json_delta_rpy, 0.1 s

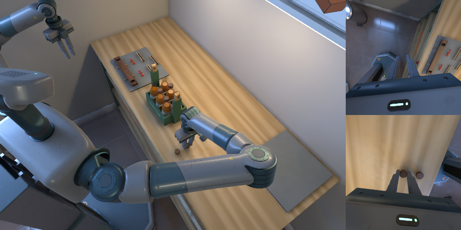R 464 -272 34, 0 0 -100, -93 38 0, 26. L 444 481 258, 0 0 -100, 100 0 0, 24. Base. Camera 23 -493 1034, 45 32 -83, 58 -81 0

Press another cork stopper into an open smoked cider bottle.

{"right": {"position": {"x": 9.7, "y": 3.9, "z": 16.9}, "grip": 0.00}, "left": {"position": {"x": -0.1, "y": -0.4, "z": 0.2}}}
